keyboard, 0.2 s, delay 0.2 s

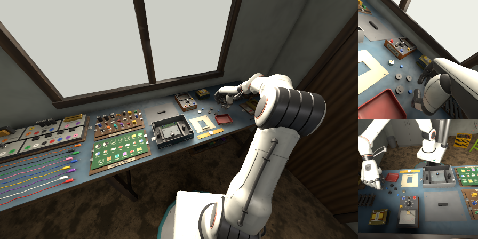R 301 556 686, -4 100 8, -55 -9 83, 8, tips 24 46 155, 25 87 157, 9 64 101, -14 57 89, -31 57 81. Base. Head 4 45. Camera 606, 0 71 70, 100 0 0

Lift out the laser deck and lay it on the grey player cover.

> x1 middle -1 -1 1 ring 0 0 1
